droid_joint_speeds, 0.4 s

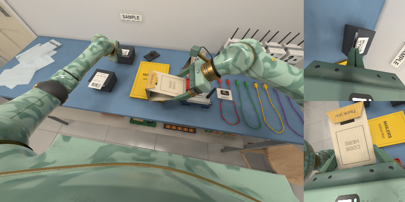R joints 73 44 -73 118 -111 72 -41, 409 -47 1005, 0 63 -78, 100 -1 -1, 103. L joints 52 31 -39 69 50 -65 131, 693 314 897, 67 0 -74, 74 0 67, 1. Torso joints 345. Base. Camera 129 11 1364, 48 8 -87, 16 -99 0

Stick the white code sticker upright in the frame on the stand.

[0.00, 0.00, 0.00, 0.00, 0.00, 0.00, 0.00, 0.08, 0.00, 0.00, 0.00, -0.01, -0.01, 0.02, 0.00, 1.00, 0.000, 0.000, 0.000, 0.000]
